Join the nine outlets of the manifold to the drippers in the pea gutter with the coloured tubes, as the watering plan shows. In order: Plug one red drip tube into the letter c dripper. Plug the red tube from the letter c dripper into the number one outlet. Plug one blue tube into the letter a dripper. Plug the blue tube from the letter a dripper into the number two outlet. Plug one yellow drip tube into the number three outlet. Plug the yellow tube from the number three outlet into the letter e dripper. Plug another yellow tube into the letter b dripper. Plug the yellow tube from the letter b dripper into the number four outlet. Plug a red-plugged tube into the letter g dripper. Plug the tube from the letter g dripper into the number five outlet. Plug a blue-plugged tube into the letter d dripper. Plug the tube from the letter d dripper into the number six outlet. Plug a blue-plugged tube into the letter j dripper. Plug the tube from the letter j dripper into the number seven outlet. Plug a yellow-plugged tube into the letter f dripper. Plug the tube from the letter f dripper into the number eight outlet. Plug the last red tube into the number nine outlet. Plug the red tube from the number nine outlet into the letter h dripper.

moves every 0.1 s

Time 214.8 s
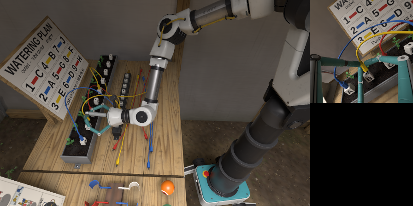C549 R418665369403521511524589539008t500491664i511509668m492502665e517593424

hold
hold
hold
hold
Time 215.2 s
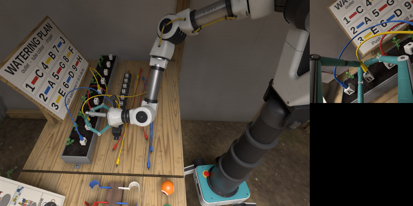C549 R418665369403521511524589539008t500491664i511509668m492502665e517593424

R497500494504500504500
R493502490506499506500t500503500m506499498
R492503489506499506500i492493495m505500498
R494504493t500502500i493494496m505500499
